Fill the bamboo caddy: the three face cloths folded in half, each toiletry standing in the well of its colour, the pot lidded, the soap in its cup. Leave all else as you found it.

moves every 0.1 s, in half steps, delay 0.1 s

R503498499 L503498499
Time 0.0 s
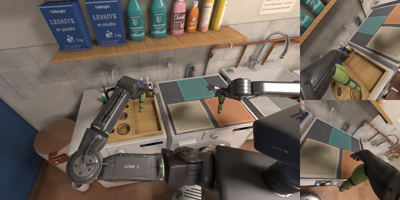C545 R584636382500600500524500597096t515488623i521606624m504606625r487607622l472604602e654589341 L485630382500600500476500403096t515512623i521394624m504394625r487393622l472396602e449601293

R501498496
R499502496497500501500
R496506492495500502500
R494512487492500505500e497500501
R490516481488500509500e498498499
R487518478483500511500e497500501
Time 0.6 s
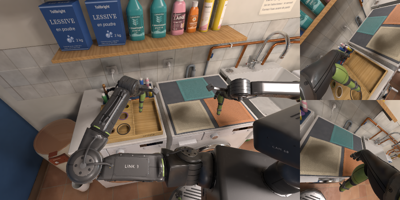C545 R582639380496600494524507597096t515488623i521606624m504606625r487607622l472604602e654589341 L485630382500600500476500403096t515512623i521394624m504394625r487393622l472396602e449601293

R484522473479500512500e495502502
R480526467476500515500e497504503
R476526461475502516500e497506503
R473524458470504519500e497504503
R469524455467506522500e497504503
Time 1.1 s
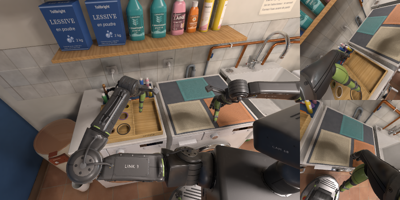C545 R575646370481594471523533592096t515488623i521606624m504606625r487607622l472604602e653590342 L485630382500600500476500403096t515512623i521394624m504394625r487393622l472396602e449601293

R466520452464508523500e499506504
R463514449461510526500e497506503
R459508449458514527500e497506503
R456500450458518529500e497506503
R454492451455522531500e499508504
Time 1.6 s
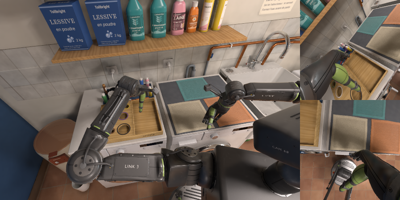C545 R562649355454569444519569569096t515488623i521606624m504606625r487607622l472604602e653591342 L485630382499600500476500403096t515512623i521394624m504394625r487393622l472396602e449601293

R451484459451526531500e499508504
R448478468449532530500e496508505
R448472479449536530500e496510505
R450466492449540530500e499510504
R452462510447546530500e499510504
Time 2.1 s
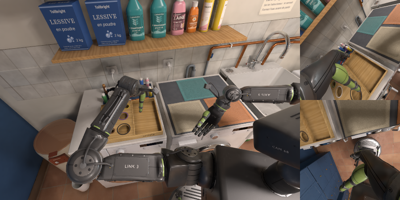C545 R546641348421521442508597524096t515488623i521606624m504606625r487607622l472604602e653594343 L485630382499600500476500403096t515512623i521394624m504394625r487393622l472396602e449601293

R454462526444550527500e499510504
R461466543444554525500e496510505
R468472559443558522500e499510504
R478480573443560518500e499510504
R490492586441562515500e498512506
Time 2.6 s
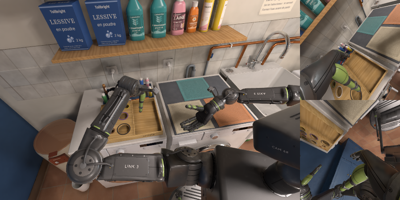C545 R535631364402481491484595472096t515488623i521606624m504606625r487607622l472604602e653596344 L485630382499600500476500403096t515512623i521394624m504394625r487393622l472396602e449601293

R502506594442564513500e499510504
R513524598442566509500e497508503
R527538597441566504500e497508503
R539552593442566501500e499510504
R552566585441566498500e499512504
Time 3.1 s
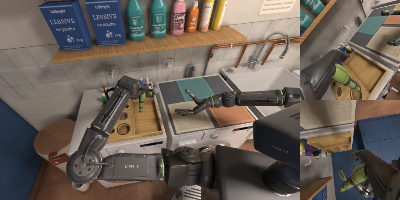C545 R541640394421488560450568447096t515488623i521606624m504606625r487607622l472604602e652599345 L485630382500600500476500403096t515512623i521394624m504394625r487393622l472396602e449601293

R562576571440566495500e499510504
R564582557443564494500
R544574537444558495500e484518509
R499550515449550499500e467534516
R463522497455540501500e462548518
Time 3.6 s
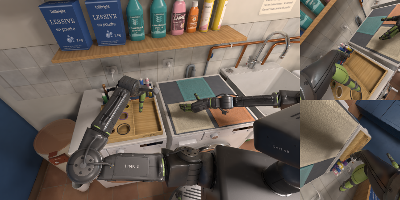C545 R554662409466532588421542454096t515488623i521606624m504606625r487607622l472604602e650604348 L485630382499600500476500403096t515512623i521394624m504394625r487393622l472396602e449601293

R468504495454538503500e467548516
R494498498452538504500e481544510 L501496496
R516500497452536504500e492538505
R521502488450534503500e492534504
R520500480451530501500e492538504
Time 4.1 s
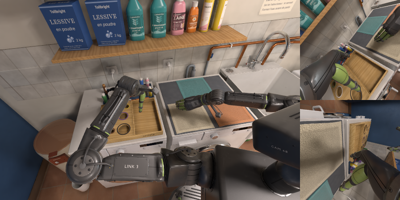C545 R553665407493570571407521471096t515488623i521606624m504606625r487607622l472604602e645616350 L485630382499600500476500403096t515512623i521394624m504394625r487393622l472396602e449601293

R518498474453524502500e490536503
R519500471453520502500e493528502
R519498466455516501500e494530500
R517492466460512500500e494524500
R517494466461510501500e494522500
